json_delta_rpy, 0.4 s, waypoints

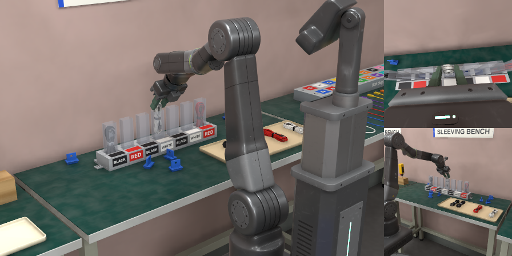R 648 -116 165, 65 1 -76, 1 -100 0, 31. Base. Camera -789 907 739, 73 -59 -35, -63 -77 -1

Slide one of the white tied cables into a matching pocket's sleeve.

{"arm": {"position": {"x": 0.0, "y": 0.0, "z": -6.0}, "rotation": {"roll": -0.1, "pitch": 0.2, "yaw": 0.0}, "grip": 0.38}, "base": {"forward": 0.0, "left": -0.7, "turn_left": 0.0}}
